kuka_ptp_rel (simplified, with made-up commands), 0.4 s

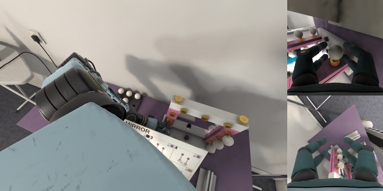R joints 68 57 -64 106 -99 101 51, 463 -260 1058, -1 0 -100, -100 9 0, 39, tips 18 -27 131, 19 28 131, -19 27 131, -19 -27 131. L joints 14 67 -83 109 83 16 -52, 318 153 807, 53 -65 -54, -24 50 -83, 38, tips 18 27 131, 19 -27 131, -19 -27 131, -19 27 131. Torso joints 791. Base. Head 52 56. Camera 96 56 1479, 34 44 -83, 79 -61 0

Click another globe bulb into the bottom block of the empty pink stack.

L: PTP_REL {A1 -0.64, A2 -0.02, A3 0.19, A4 -0.03, A5 0.02, A6 0.29, A7 -3.28}
L: GRIP(27.1)
L: SET_thumb({thumb_x 0.1, thumb_y -5.6, thumb_z -0.2})
L: SET_index({index_x 0.0, index_y 5.0, index_z 0.0})
L: SET_middle({middle_x 0.0, middle_y 3.9, middle_z -0.2})
L: SET_ring({ring_x 0.0, ring_y -3.9, ring_z -0.2})
